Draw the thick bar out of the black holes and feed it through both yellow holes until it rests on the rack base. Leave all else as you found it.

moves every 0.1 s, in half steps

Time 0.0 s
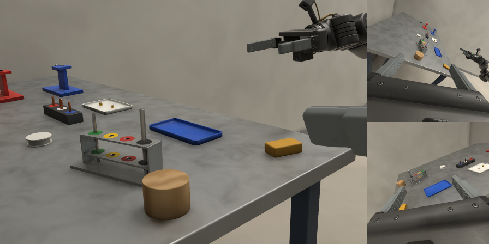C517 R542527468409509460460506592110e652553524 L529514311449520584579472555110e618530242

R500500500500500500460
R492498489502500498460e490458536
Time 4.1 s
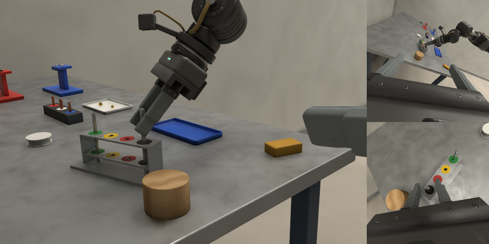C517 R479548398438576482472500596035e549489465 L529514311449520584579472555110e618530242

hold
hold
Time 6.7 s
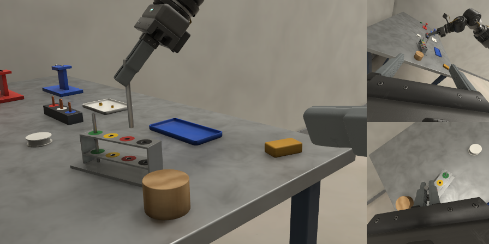C517 R473530401438576482472500596007e550478464 L529514311449520584579472555110e618530242

R456508530
R465512524
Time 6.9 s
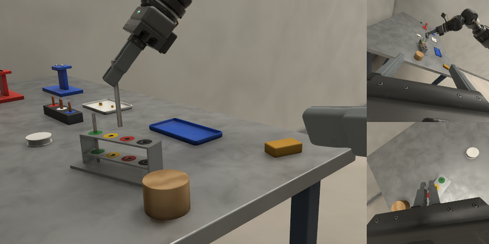C517 R467531405438576482472500596007e550478464 L528514311449520584579472555110e618530242

R476514516
R485512509
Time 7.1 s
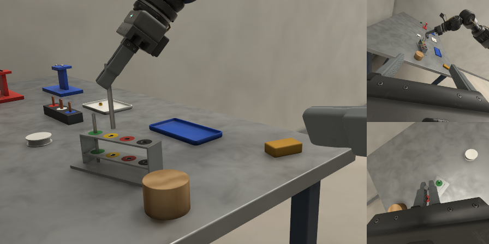C517 R464532407438576482472500596007e549479464 L529514311449520584579472555110e618530242

R495510505
R498506502
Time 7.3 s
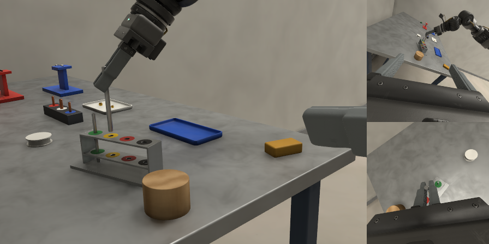C517 R464533407438576482472500596007e549480464 L529514311449520584579472555110e618530242

hold
hold
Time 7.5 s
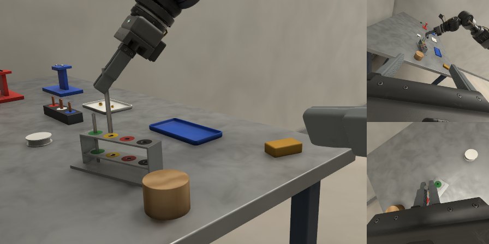C517 R463534407438576482472500596007e549480464 L529514311449520584579472555110e618530242

hold
R500502500
R500506500
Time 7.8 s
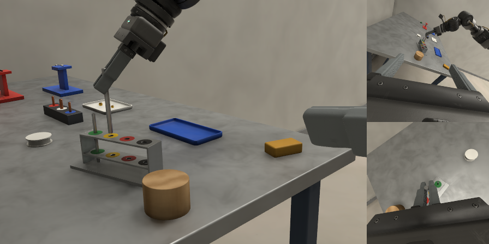C517 R463534407438576482472500596007e549480464 L529514311449520584579472555110e618530242

R500508500
R500508500
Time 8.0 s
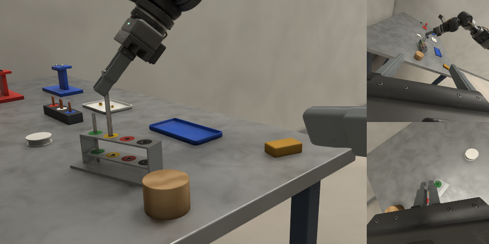C517 R463535407438576482472500596007e549481464 L529514311449520584579472555110e618530242

R500508500
R502510500
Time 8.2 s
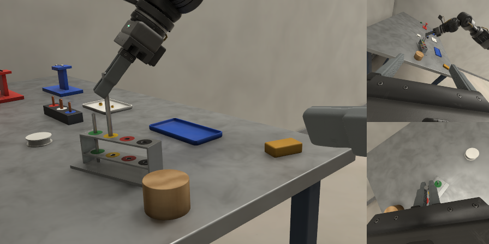C517 R463536407438576482472500596007e549482464 L529514311449520584579472555110e618530242

R502514500
R500520502
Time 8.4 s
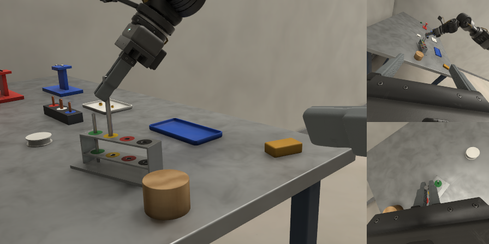C517 R463538407438576482472500596007e549482464 L529514311449520584579472555110e618530242

R500526500
R500528500
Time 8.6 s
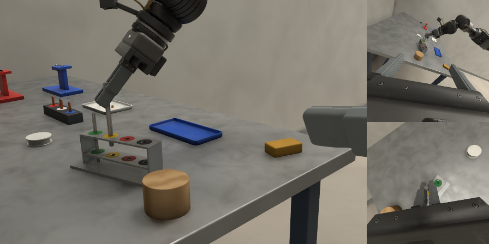C517 R463540407438576482472500596007e549484464 L529514311449520584579472555110e618530242

R500526500
R500524500
